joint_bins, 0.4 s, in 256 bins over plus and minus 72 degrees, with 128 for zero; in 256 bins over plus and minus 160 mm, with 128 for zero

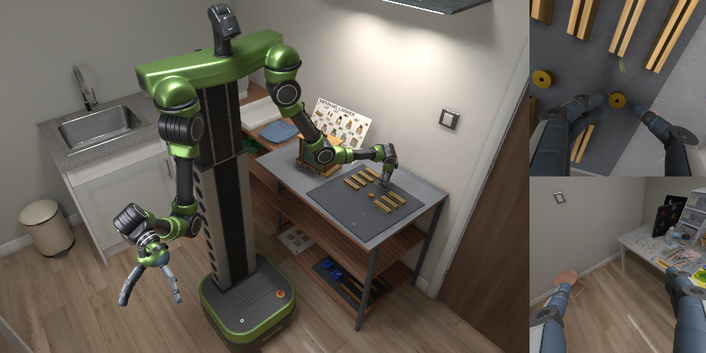R joints 56 10 132 57 -94 77, 473 -557 458, 71 -50 -50, -57 -82 0, 126, tips 0 -75 146, 12 74 147, -12 74 147. L joints 65 23 61 -30 -55 -129, 277 758 51, 0 0 -100, -26 97 0, 39, tips 0 29 146, 12 -28 147, -12 -27 147. Torso joints 740. Base. Camera 1136 -629 1331, -64 45 -63, 60 80 -4

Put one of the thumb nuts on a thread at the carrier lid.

128 128 128 128 128 128 255 128 128 128 128 128 128 128 128 128 128 130 120 126 133 132 80 128 128 128 128 128 128 128 128 128 128 128 128 128
